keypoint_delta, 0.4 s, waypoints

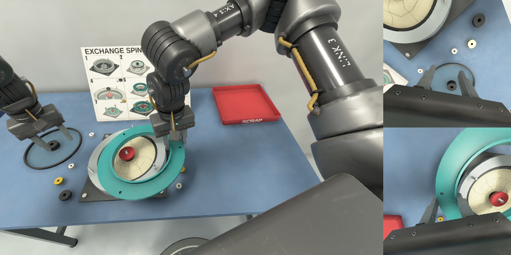R -51 410 304, 0 100 -1, -92 0 -39, 45. L -438 427 320, 0 100 0, -75 0 -66, 54. Base. Camera 527, 0 74 67, 100 0 0

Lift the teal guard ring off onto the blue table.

R535496517473500511518498482 L425540536512500489488501511
